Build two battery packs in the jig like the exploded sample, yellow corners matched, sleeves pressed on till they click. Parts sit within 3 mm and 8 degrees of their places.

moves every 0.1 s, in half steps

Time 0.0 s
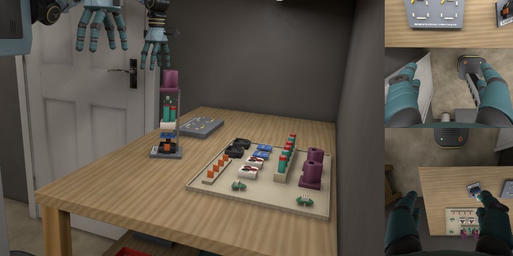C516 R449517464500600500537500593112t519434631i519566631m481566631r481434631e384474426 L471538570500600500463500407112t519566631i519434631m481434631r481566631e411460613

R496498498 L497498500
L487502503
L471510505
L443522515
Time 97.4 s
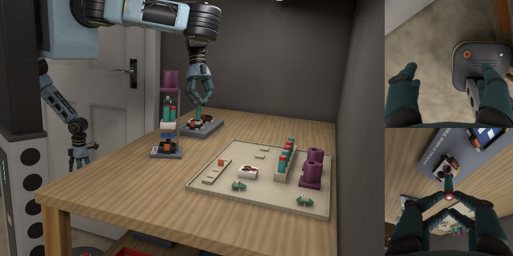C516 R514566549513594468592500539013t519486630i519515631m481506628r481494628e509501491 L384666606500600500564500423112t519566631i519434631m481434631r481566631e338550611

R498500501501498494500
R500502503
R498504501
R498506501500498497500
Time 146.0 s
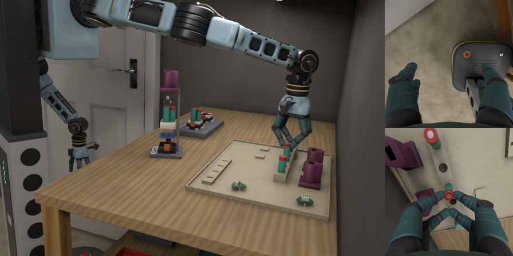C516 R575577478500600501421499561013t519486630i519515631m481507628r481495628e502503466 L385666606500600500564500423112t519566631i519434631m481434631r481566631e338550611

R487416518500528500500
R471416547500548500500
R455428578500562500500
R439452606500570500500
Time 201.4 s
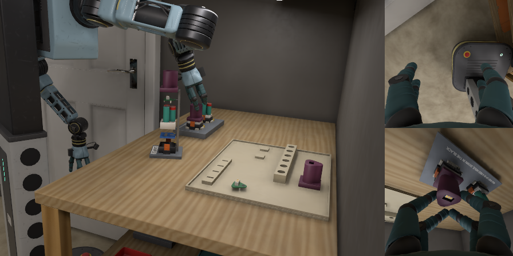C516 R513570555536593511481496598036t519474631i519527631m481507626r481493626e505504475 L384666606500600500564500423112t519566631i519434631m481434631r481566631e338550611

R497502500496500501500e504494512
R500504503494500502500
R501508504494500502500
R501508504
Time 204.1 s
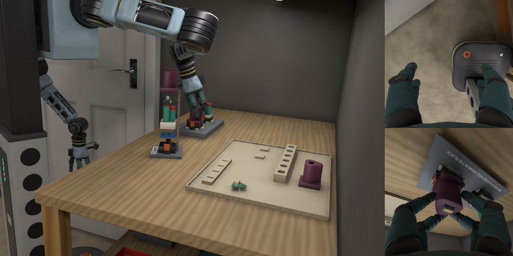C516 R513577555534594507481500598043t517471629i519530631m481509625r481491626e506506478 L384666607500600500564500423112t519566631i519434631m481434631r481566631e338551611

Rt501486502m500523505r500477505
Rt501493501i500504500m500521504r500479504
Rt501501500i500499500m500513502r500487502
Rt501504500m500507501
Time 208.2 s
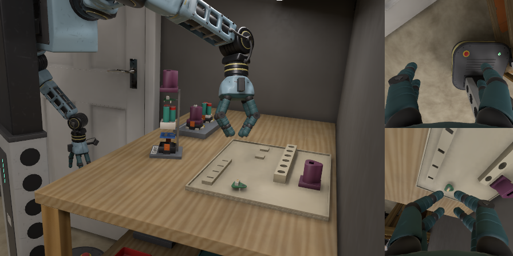C516 R533565448502594466600500507018t519483631i519517631m481517631r481483631e470483434 L384661606500600500564500423112t519566631i519434631m481434631r481566631e338545611

R499568380499566498500
R500586418500566500500
R501590450497562500500
R500576477497546500500
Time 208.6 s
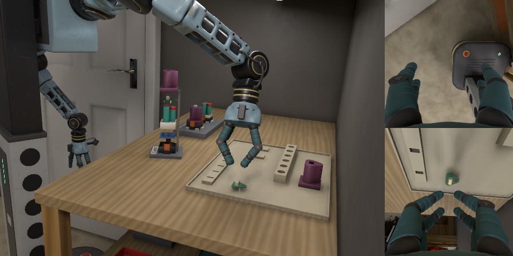C516 R532579434489594468595501470018t519483631i519517631m481517631r481483631e475485436 L384661606500600500564500423112t519566631i519434631m481434631r481566631e338545611

R499556493499528498500
R499530498
hold
R497502500
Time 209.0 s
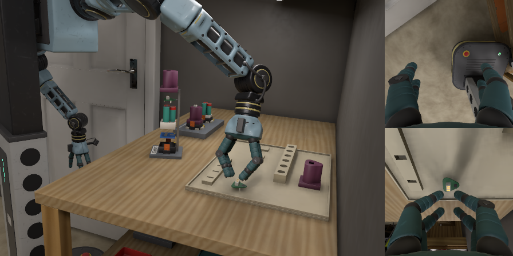C516 R533584433487594468592500462018t519483631i519517631m481517631r481483631e480487439 L384661606500600500564500423112t519566631i519434631m481434631r481566631e338545611

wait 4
R497498503
hold
R497498503
hold
hold
R498504501
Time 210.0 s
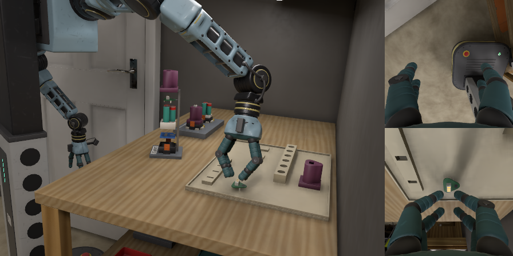C516 R532585434487594468592500462018t519483631i519517631m481517631r481483631e480487439 L384661606500600500564500423112t519566631i519434631m481434631r481566631e338545611

R498510501
R498516501500498500500
R498518501
R498514501
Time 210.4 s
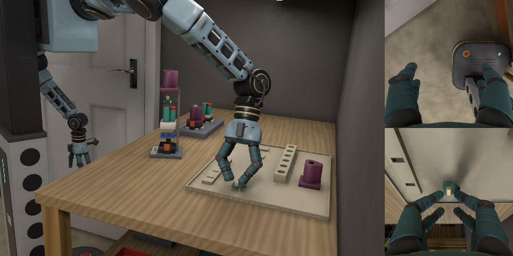C516 R533587434487594468593500462018t519483631i519517631m481517631r481483631e481488440 L384661606500600500564500423112t519566631i519434631m481434631r481566631e338545611

R498510501t500505500i500495500m500494500r500505500
hold
R497504503t500505500i500495500m500494500r500505500
Rt500505500i500495500m500494500r500505500
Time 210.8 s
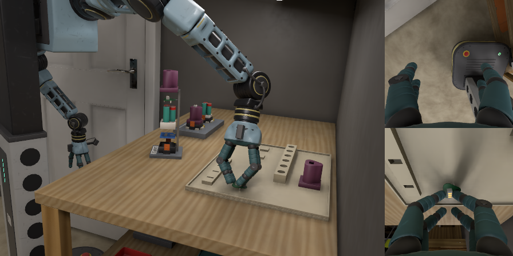C516 R533588434487594468593500463010t519488631i519514631m481511631r481488631e482488440 L384661606500600500564500423112t519566631i519434631m481434631r481566631e338545611

Rt500505500i500499500m500494500r500505500
R497502500t500505500m500494500r500505500
Rt499500500m500495500r500505500
Rt500502499i500496499m500497499r500502499
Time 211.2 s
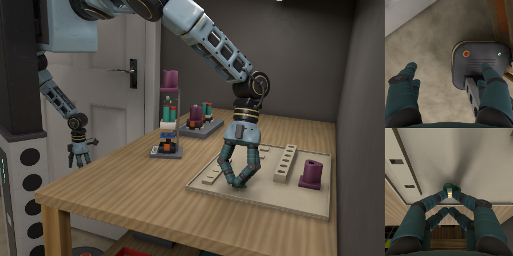C516 R532588434487594468593500463007t519490632i519513631m481506632r481492631e481488440 L384661606500600500564500423112t519566631i519434631m481434631r481566631e338545611

Rt500505497i500491497m500493496r500507496
Rt500506498i500490497m500492496r500507496
R498498501t500507498m500492496
R498482501r500507497
R498460501t500507497i500492497
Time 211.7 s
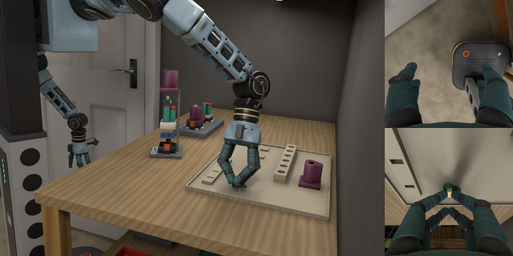C516 R532588434487594468593500463005t519491632i519512631m481505631r481493630e481488440 L384661606500600500564500423112t519566631i519434631m481434631r481566631e338545611

R498422510t500505498i500494498m500495498r500504498e464486475
R496392521m500496498e456486471
R493376549
R492380573i500497499m500495498r500506498
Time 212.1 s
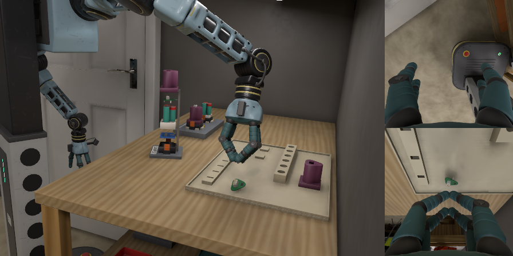C516 R532573437488594469593500463000t519494630i519508630m481505631r481493630e474485436 L384661606500600500564500423112t519566631i519434631m481434631r481566631e338545611

R493416565t500502499i500496499m500494497
R496456539t500503499i500495498m500493497r500507497
Ri500495498m500492497r500508497
Ri500496498m500493497r500507497
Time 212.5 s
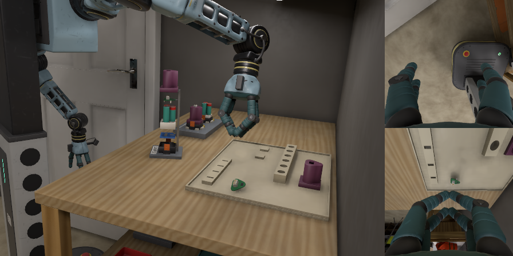C516 R532563445487594468593500463000t519495630i519507630m481505631r481493631e473484435 L384661606500600500564500423112t519566631i519434631m481434631r481566631e338545611

Rt500501499i500498499m500495498r500505498
R496494498m500496498r500504498
R495484494502500496500
R493480482505500491500t500501500i500498499m500496498r500503498
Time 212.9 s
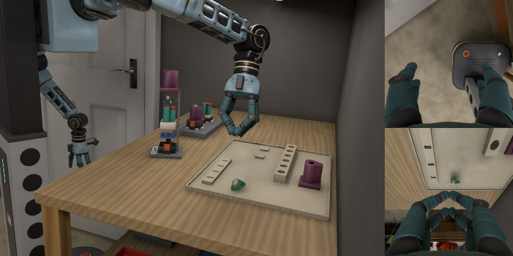C516 R532562445487594469593500463000t519494630i519508630m481506631r481493631e472484435 L384661606500600500564500423112t519566631i519434631m481434631r481566631e338545611

R489488460509500482500t500497500i500502500m500501499r500499499
R484510441514500476500t500492501i500507501m500509500r500493500
R480540434517502471500t500490501i500509501m500512500r500490501
R479566439519502469500t500492501
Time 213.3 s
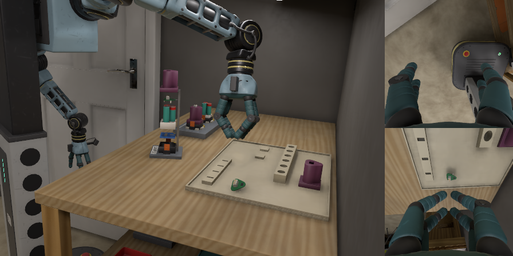C516 R531562438497596474592493462005t519489630i519511630m481509631r481489630e463482431 L384661606500600500564500423112t519566631i519434631m481434631r481566631e338545611

R484584454521502468500e445514483
R488592469521502468500t500498500m500502500r500498500
R491590482521502468500
R492580491517500471500
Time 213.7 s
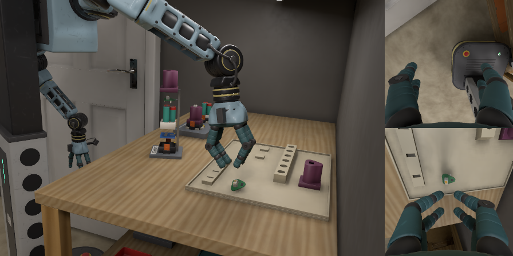C516 R529576431514598484589481460017t519483631i519517631m481517631r481483631e455484428 L384661606500600500564500423112t519566631i519434631m481434631r481566631e338545611

R495562497512500480500
R497542500
R498522501
R498510501
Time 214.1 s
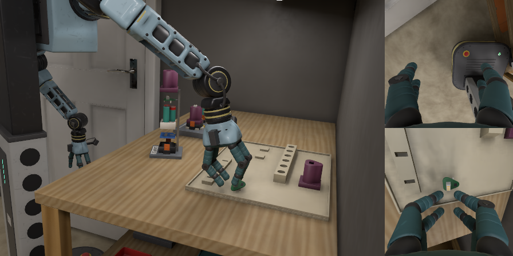C516 R528586430525596491587474458018t519483631i519517631m481517631r481483631e455487428 L384661606500600500564500423112t519566631i519434631m481434631r481566631e338545611

hold
hold
hold
R501502502
R504508505
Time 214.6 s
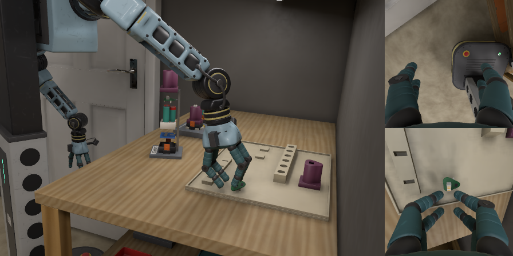C516 R528587430525596491587474458018t519483631i519517631m481517631r481483631e455487428 L384661606500600500564500423112t519566631i519434631m481434631r481566631e338545611

R506514508
R508516509
R505512506
R503508503
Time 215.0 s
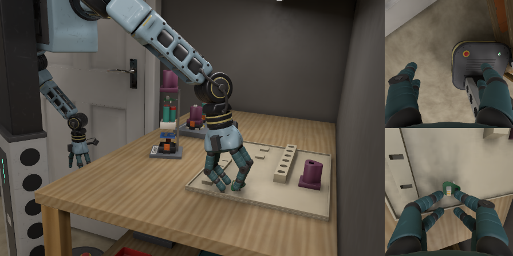C516 R530590431525596491587474458018t519483631i519517631m481517631r481483631e458488429 L384661606500600500564500423112t519566631i519434631m481434631r481566631e338545611

hold
hold
hold
hold
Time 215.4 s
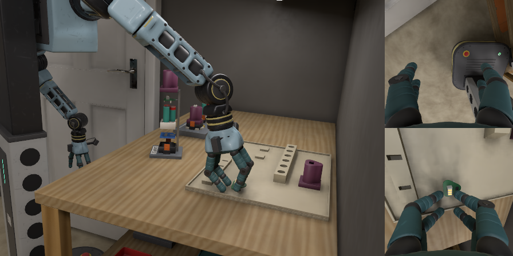C516 R530590431525596491587474458018t519483631i519517631m481517631r481483631e458488429 L384661606500600500564500423112t519566631i519434631m481434631r481566631e338545611

hold
hold
R500500503t500505500i500495500m500496500r500504500
hold
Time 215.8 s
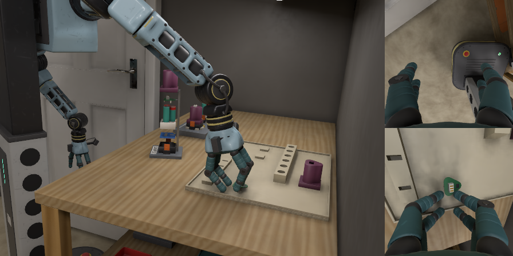C516 R530590431525596491587474458014t519485631i519515631m481516631r481484631e458488429 L384661606500600500564500423112t519566631i519434631m481434631r481566631e338545611

Rt500505500m500496500r500505500
Rt500505500i500501500m500496500r500505500
Rt500501500i500501500m500496500r500505500
Rt500499500m500496500r500505500
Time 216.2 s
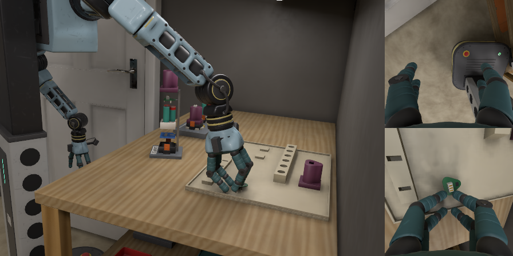C516 R530590432525596491587474458008t519489631i519514631m481512631r481489631e458488429 L384661606500600500564500423112t519566631i519434631m481434631r481566631e338545611

Rt500498500m500496500r500505500
Rm500496500r500505500
Rm500496500
Rt500501500i500499500r500501500
Rt500504499i500494498m500495498r500505498
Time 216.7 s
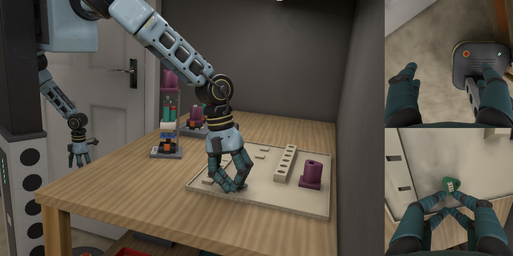C516 R530590431525596491587474458010t519488631i519514631m481508631r481494631e458488429 L384661606500600500564500423112t519566631i519434631m481434631r481566631e338545611

Rt500505500i500495500m500496500r500502500
Rt500505500
Rt500504501i500497501
Rt500504500i500496500
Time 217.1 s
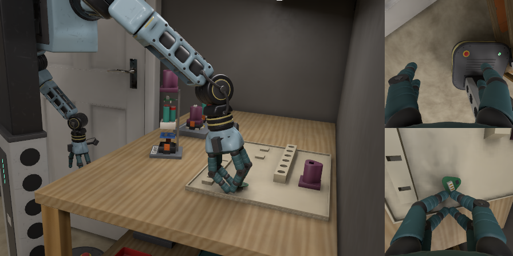C516 R530590431525596491587474458000t519493631i519509631m481507632r481493632e458488429 L384661606500600500564500423112t519566631i519434631m481434631r481566631e338545611

Ri500495500
Rt500503499i500497499m500494498r500506498
Rt500505498i500493497m500491496r500510496
R498494501r500509496
R498484501498496501500i500494497m500492496
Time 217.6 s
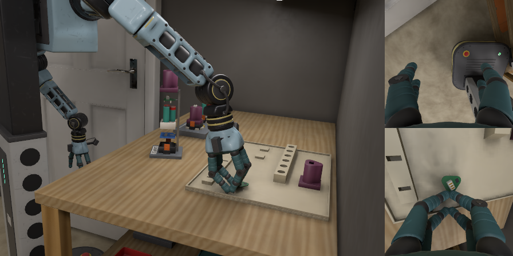C516 R530590431525596491587474458000t519495631i519507631m481506632r481494632e458488429 L384661606500600500564500423112t519566631i519434631m481434631r481566631e338545611

R500476500498490507500
R503474500498478514500
R507476502499468518500t500503498i500496498m500494497r500506497
R509478505501462520500t500497499i500501499m500501498r500499498
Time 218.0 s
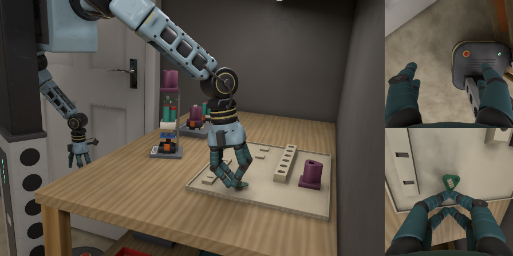C516 R530587431519598492592479467000t519495631i519508631m481506632r481494632e459487429 L384661606500600500564500423112t519566631i519434631m481434631r481566631e338545611

R513480507502462522500t500490500i500507500m500508499r500492499
R516484507503462523500t500488500i500509500m500511499r500489499
R519488511503462523500m500509500r500491500
R520492509505462522500
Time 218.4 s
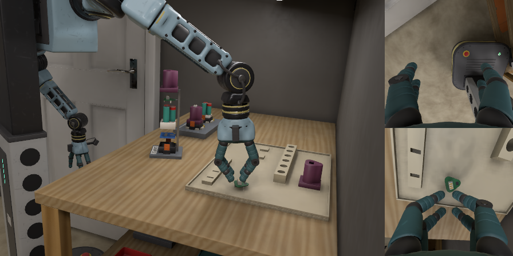C516 R533584433508600497599492488014t519484631i519515631m481515631r481485631e464488431 L384661606500600500564500423112t519566631i519434631m481434631r481566631e338545611

R518500509504470517500
R513510507503482510500
R507514505501492504500
R501510502
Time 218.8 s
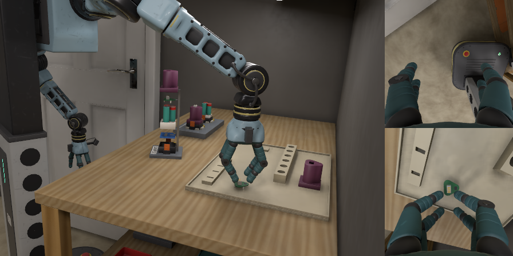C516 R535585434500600500600500501018t519483631i519517631m481517631r481483631e471489434 L384661606500600500564500423112t519566631i519434631m481434631r481566631e338545611

R498504501
hold
hold
R498504501
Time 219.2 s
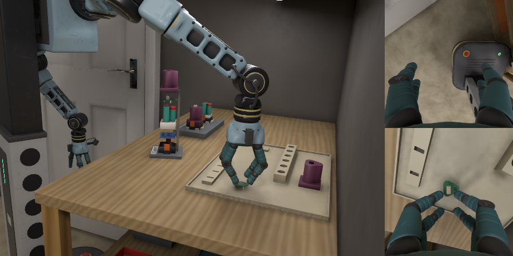C516 R535586434500600500600500502018t519483631i519517631m481517631r481483631e471489434 L384661606500600500564500423112t519566631i519434631m481434631r481566631e338545611

R498510504
R498516504
R500518503
R498516501
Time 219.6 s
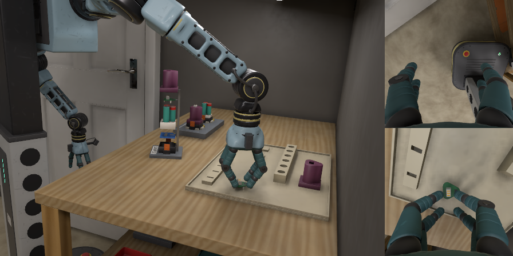C516 R535588434500600500600500502018t519483631i519517631m481517631r481483631e473490435 L384661606500600500564500423112t519566631i519434631m481434631r481566631e338545611

R498510501t500504500i500495500m500495500r500505500
R496506501
Rt500504500r500505500
R498502501t500505500i500495500m500495500r500505500
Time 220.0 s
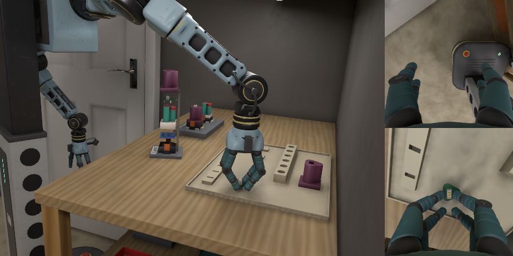C516 R535590434500600500600500502010t519487631i519513631m481512631r481488631e473490435 L384661606500600500564500423112t519566631i519434631m481434631r481566631e338545611

Ri500495500m500495500r500505500
Rt500505500m500495500r500505500
Rt500499500i500501500m500495500r500505500
Rt500501500i500499500m500497500r500503500
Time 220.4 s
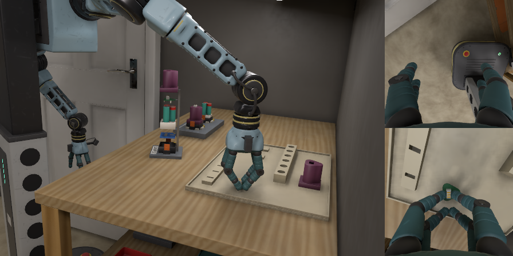C516 R535590434501600500600499502006t519489632i519511631m481508631r481493631e473490435 L384661606500600500564500423112t519566631i519434631m481434631r481566631e338545611

Rt500504498i500494498m500496498r500504498
Rt500507497i500491497m500493496r500507496
hold
Rr500507497
Rt500507498
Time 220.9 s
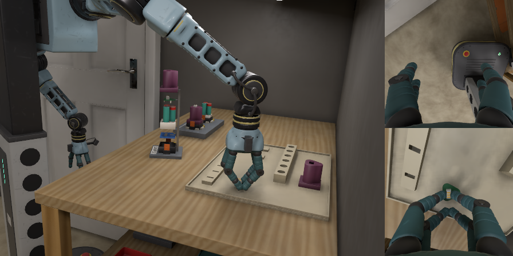C516 R536590434500600500600500502005t519489631i519510631m481506630r481494630e473490435 L384661606500600500564500423112t519566631i519434631m481434631r481566631e338545611

hold
hold
Re493512498
Re485524494
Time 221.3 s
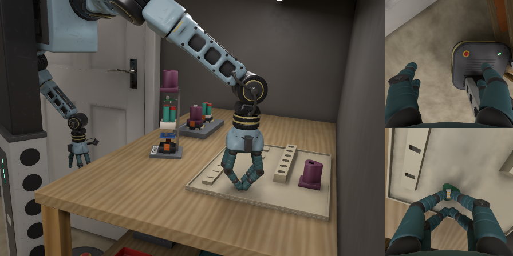C516 R536590434500600500600500502005t519489632i519510631m481506630r481494630e473490435 L384661606500600500564500423112t519566631i519434631m481434631r481566631e338545611

Re478534492
R497500500e475542492
Re474550493
R498500501e473554496
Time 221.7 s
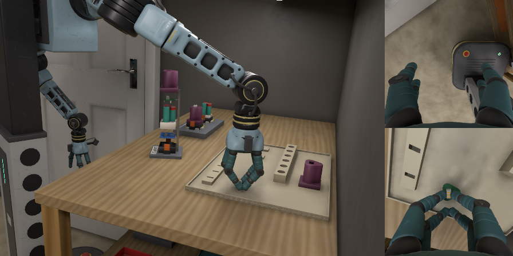C516 R535590434500600500600500502005t519489632i519510631m481506630r481494630e469497434 L384661606500600500564500423112t519566631i519434631m481434631r481566631e338545611

Re472562500
Re473566504
Re479556506
hold
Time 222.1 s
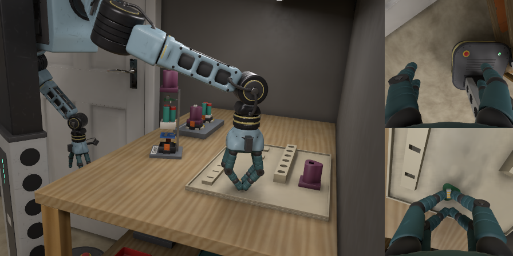C516 R535590434500600500600500502005t519489632i519510631m481506630r481494630e464507434 L384661606500600500564500423112t519566631i519434631m481434631r481566631e338545611

hold
hold
hold
R498482501
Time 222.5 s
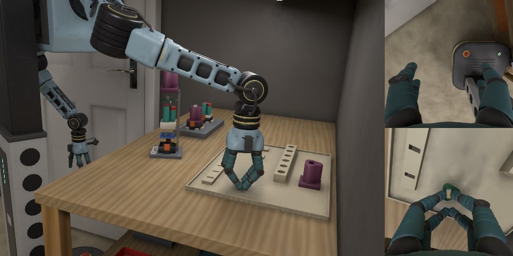C516 R535590434500600500600500502005t519489632i519510631m481506630r481494630e464508434 L384661606500600500564500423112t519566631i519434631m481434631r481566631e338545611

R498458501500502500500
R498420510500506500500
R496392521500508500500e477484488
R493376549500510500500e481486489
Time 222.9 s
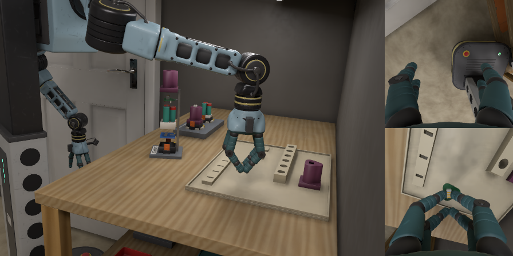C516 R535577436500600500600500499005t519489632i519510631m481506630r481494630e461506433 L384661606500600500564500423112t519566631i519434631m481434631r481566631e338545611

R490378577498510501500e489488493
R488404612498510501500e504490499
R485436638500510500500e518490503
R485466656500510500500e533492509
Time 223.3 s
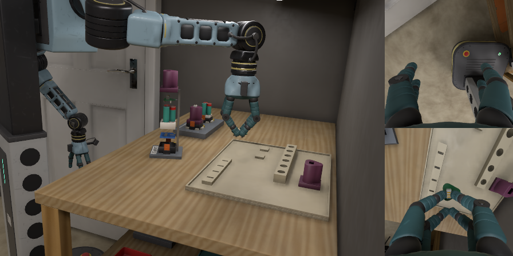C516 R534562454501600499600499493005t519489632i519510631m481506630r481494630e460505432 L384661606500600500564500423112t519566631i519434631m481434631r481566631e338545611

R482484666501510502500
R479494668501512502500
R479496668503512500500
R476498668503510500500e586450536
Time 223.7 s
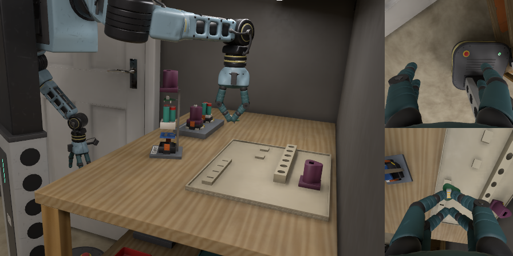C516 R532561482501600499599499486005t519489632i519510631m481506630r481494630e470501435 L384661606500600500564500423112t519566631i519434631m481434631r481566631e338545611

R473498668503510500500e597438550
R472500669503510500500
R469502669503510500500
R469502669503510500500
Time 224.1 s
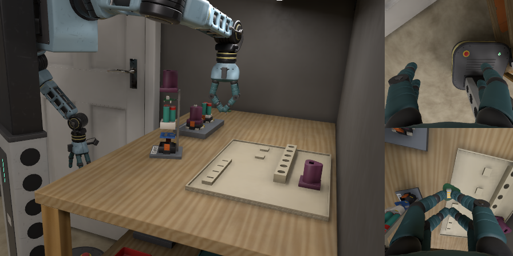C516 R529561509501600498598499481005t519489632i519510631m481506630r481494630e487491444 L384661606500600500564500423112t519566631i519434631m481434631r481566631e338545611

R468500667503512500500
R468500667503512500500
R465500667503512500500
R465500667503510500500
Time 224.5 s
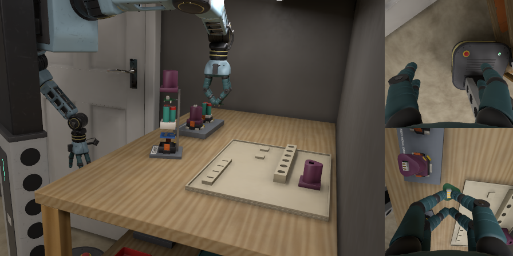C516 R525561536501600498597498474005t519489632i519510631m481506630r481494630e502483465 L384661606500600500564500423112t519566631i519434631m481434631r481566631e338545611

R462498667503510500500
R464500665503510500500
R462502659503510500500
R465510641503510500500
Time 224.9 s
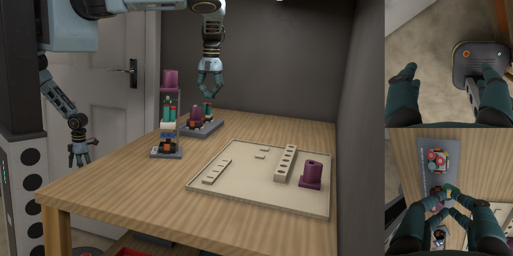C516 R521561563501600498595498469005t519489632i519510631m481506630r481494630e509481489 L384661606500600500564500423112t519566631i519434631m481434631r481566631e338545611

R470518616504510499500
R480528578
R487532541502504499500
R493526516
